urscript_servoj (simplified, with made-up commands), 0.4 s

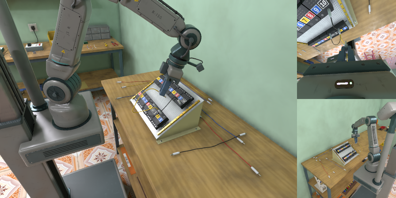R joints 26 18 1 104 -1 77 -2, 417 -171 220, -30 13 -94, -39 -92 0, 8. Torso joints 484. Base. Camera 124 -675 564, 35 76 -55, 91 -41 1
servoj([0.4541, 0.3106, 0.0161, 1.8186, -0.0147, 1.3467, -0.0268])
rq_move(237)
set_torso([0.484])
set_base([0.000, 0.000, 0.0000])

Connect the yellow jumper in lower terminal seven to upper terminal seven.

servoj([0.2721, 0.5465, 0.1271, 1.5648, -0.1248, 1.6377, -0.0912])
rq_move(255)
set_base([0.000, 0.000, 0.0002])
